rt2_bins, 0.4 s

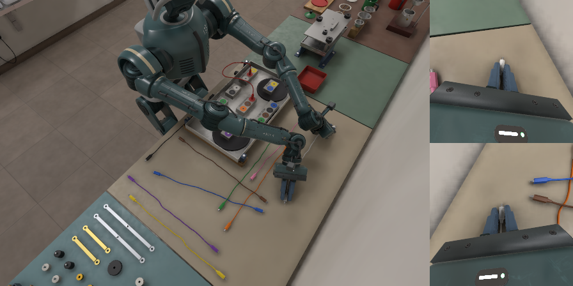R 691 -185 15, 39 -66 -64, -86 -50 0, 15. L 688 204 15, 38 67 -64, 88 -48 1, 9. Base. Camera 681 -595 924, -32 41 -86, 79 61 0

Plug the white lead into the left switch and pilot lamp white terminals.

0 128 130 125 128 128 128 220 128 128 128 128 128 128 255 128 128 128
